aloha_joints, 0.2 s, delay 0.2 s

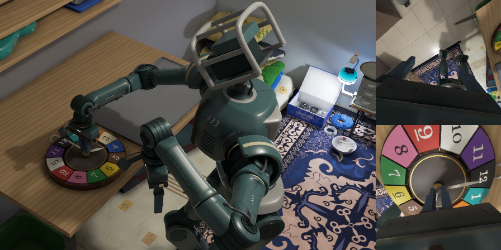R joints 51 44 -55 90 -117 95 -7, 493 -271 65, 1 -1 -100, 69 -73 1, 14. L joints 122 63 -85 118 -60 111 -118, 327 260 387, 0 0 -100, 0 -100 0, 110. Torso joints 375. Base. Camera 495 1154 1412, -20 -73 -65, -98 21 6
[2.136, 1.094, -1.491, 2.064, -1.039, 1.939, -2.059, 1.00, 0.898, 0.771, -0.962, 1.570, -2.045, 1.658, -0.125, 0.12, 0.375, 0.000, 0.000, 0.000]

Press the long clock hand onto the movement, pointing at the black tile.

[2.138, 1.093, -1.489, 2.063, -1.037, 1.942, -2.058, 1.00, 0.901, 0.776, -0.961, 1.575, -2.034, 1.666, -0.124, 0.26, 0.374, 0.000, 0.000, 0.000]
